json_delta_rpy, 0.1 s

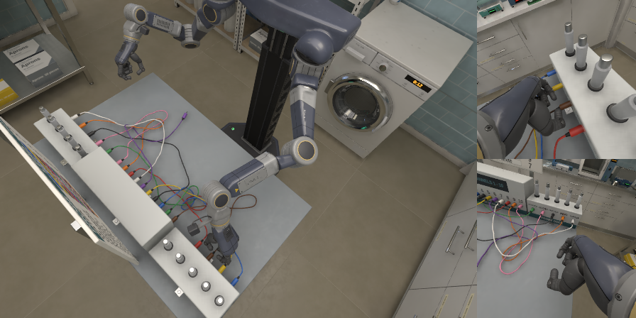R 433 -341 119, 4 42 -91, 100 -10 0, 14, tips 17 26 107, 17 68 108, 7 44 74, -10 41 66, -21 39 60. L 693 383 68, 35 -12 -93, -2 -99 13, 11, tips 17 -29 107, 18 -65 108, 7 -44 70, -10 -42 61, -22 -39 56. Base. Camera 804 471 982, -41 -26 -88, -68 73 10

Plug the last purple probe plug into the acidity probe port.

{"right": {"position": {"x": -1.4, "y": 7.7, "z": -2.3}, "rotation": {"roll": -0.1, "pitch": 0.1, "yaw": 3.9}}, "left": {"position": {"x": -17.9, "y": 1.3, "z": 5.3}, "rotation": {"roll": 0.4, "pitch": -0.3, "yaw": -3.5}, "little": {"little_x": 0.7, "little_y": 1.0, "little_z": 1.8}}}
